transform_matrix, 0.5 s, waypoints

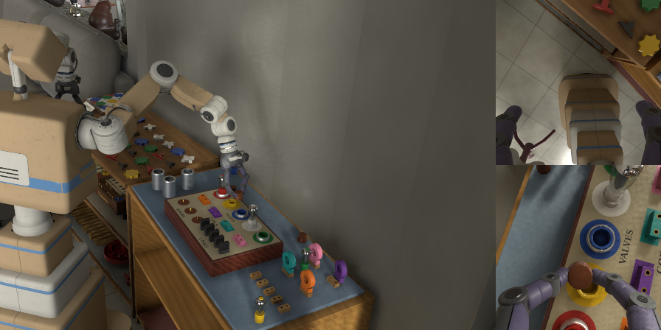R 284 -630 125, -21 -33 -92, -83 56 -1, 20, tips 0 -17 146, 0 20 146. L 404 70 255, 0 0 -100, 0 -100 0, 126, tips 0 75 146, 0 -74 147. Base. Camera -1322 -980 1079, 87 18 -46, 23 -97 6
right matrix: -0.517 -0.829 -0.214 0.284 -0.761 0.560 -0.327 -0.630 0.391 -0.006 -0.920 0.125; gripper: 0.020; thumb: 0.000 -0.017 0.146; index: 0.000 0.020 0.146
left matrix: 1.000 0.000 -0.002 0.404 0.000 -1.000 0.002 0.070 -0.002 -0.002 -1.000 0.255; gripper: 0.126; thumb: 0.000 0.075 0.146; index: 0.000 -0.074 0.147
base: 0.000 0.000 0.000

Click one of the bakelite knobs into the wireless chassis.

right matrix: -0.762 -0.559 -0.325 0.179 -0.515 0.829 -0.220 -0.551 0.392 0.000 -0.920 0.132; gripper: 0.005; thumb: 0.000 0.012 0.130; index: 0.000 -0.023 0.121
left matrix: 1.000 0.000 -0.002 0.404 0.000 -1.000 0.003 0.070 -0.002 -0.003 -1.000 0.255
